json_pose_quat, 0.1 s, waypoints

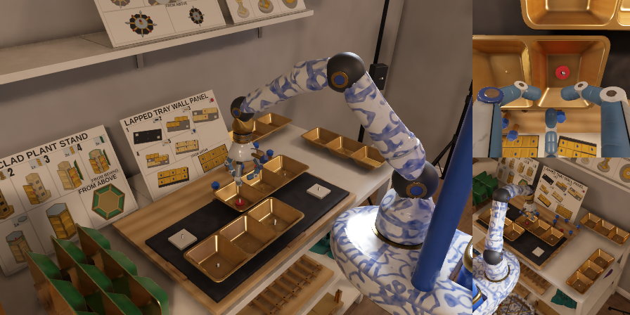R 531 151 109, -1 1 -100, 49 87 0, 32, tips 0 -24 133, 21 12 133, -21 12 133. Base. Camera -186 932 810, 60 -63 -50, -72 -69 1
{"arm": {"position": [0.531, 0.151, 0.109], "rotation": [0.006, -0.256, -0.967, -0.001], "gripper": 0.032, "thumb": [0.000, -0.024, 0.133], "index": [0.021, 0.012, 0.133], "middle": [-0.021, 0.012, 0.133]}, "base": [0.000, 0.000, 0.000]}

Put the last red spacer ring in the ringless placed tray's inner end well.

{"arm": {"position": [0.570, 0.074, 0.116], "rotation": [0.005, -0.256, -0.967, -0.005], "thumb": [0.000, -0.024, 0.132], "index": [0.021, 0.011, 0.132]}}
